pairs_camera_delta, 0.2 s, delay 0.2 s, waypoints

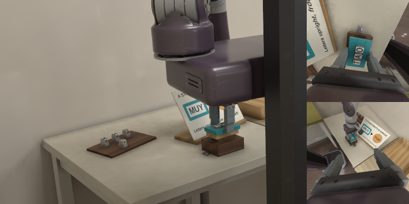R 437 -184 1476, -67 68 31, -10 -49 87, 94. L 205 72 1527, 7 96 27, 52 19 -83, 56. Base. Camera 578, -8 -96 -27

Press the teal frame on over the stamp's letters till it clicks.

R: position x=+0 y=+0 z=-1 rotation rx=+0.1 ry=+0.0 rz=+0.0 | L: position x=+1 y=+11 z=+2 rotation rx=+0.0 ry=+0.0 rz=-0.1 grip=-10 | base forward=+1 left=+0 turn_left=+0.0
